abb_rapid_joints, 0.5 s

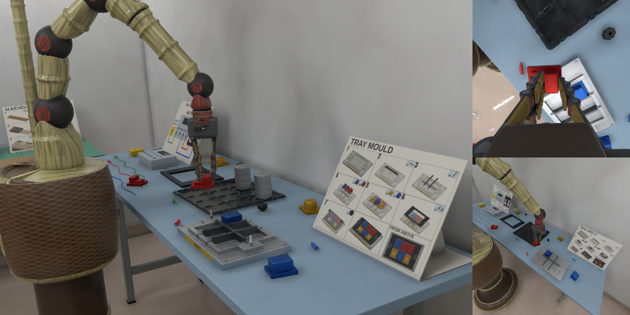R joints 34 9 34 98 1 40 -99, 456 -286 966, -1 1 -100, 90 -44 -2, 26. Torso joints 252. Base. Camera -10 -1777 1376, 35 91 -23, 93 -37 -7
MoveAbsJ [34.2,9.4,33.6,97.6,0.6,40.2,-98.6], vmax, fine, tool0;
g_MoveTo 26.2;
Set_torso [251.8];
Set_base [0.0,0.0,0.0];

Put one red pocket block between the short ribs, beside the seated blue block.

MoveAbsJ [42.2,24.5,28.6,80.5,-0.3,46.5,-136.0], vmax, fine, tool0;
g_MoveTo 15.2;
Set_base [0.0,0.3,0.0];
